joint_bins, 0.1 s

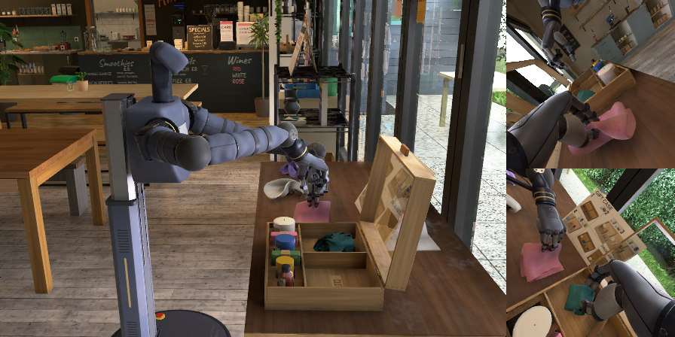R joints 105 61 -102 106 86 -53 18, 562 -238 205, 1 0 -100, 87 50 1, 27, tips 15 26 124, 23 68 125, 6 67 125, -10 40 66, -22 40 59. L joints 63 19 -66 68 110 -59 -63, 579 -45 85, -1 -35 -94, 3 93 -35, 5, tips 12 -31 125, 25 -51 125, 3 -51 126, -10 -41 56, -22 -41 51. Torso joints 678. Base. Camera 470 -1740 743, -6 95 -30, 100 6 -2

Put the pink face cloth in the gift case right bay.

128 128 128 128 128 128 128 71 128 128 128 128 128 128 128 128 128 128 128 128 128 128 128 131 126 128 129 127 128 133 0 128 128 128 128 128 128 128 128 128 128 127 128 128 128 128 128 128 128 128
